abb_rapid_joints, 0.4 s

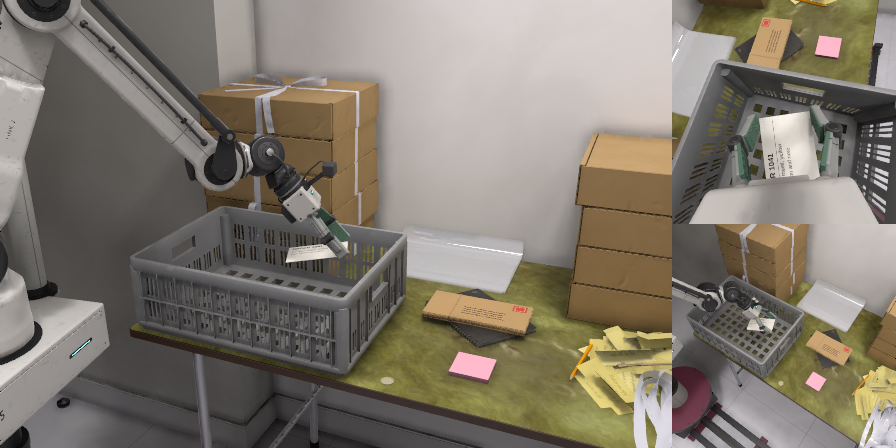R joints -43 24 140 -23 56 -143, 585 410 192, 63 14 -77, 22 -97 0, 74. Torso joints 267. Base. Camera 920 -855 741, -25 90 -36, 96 26 -1
MoveAbsJ [-43.2,24.3,140.3,-22.9,56.4,-142.8], vmax, fine, tool0;
g_MoveTo 74.5;
Set_torso [267.5];
Set_base [0.0,0.0,0.0];

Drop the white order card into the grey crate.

MoveAbsJ [-46.7,34.5,155.3,-23.8,57.2,-140.9], vmax, fine, tool0;
g_MoveTo 74.1;
Set_base [0.1,0.1,0.0];
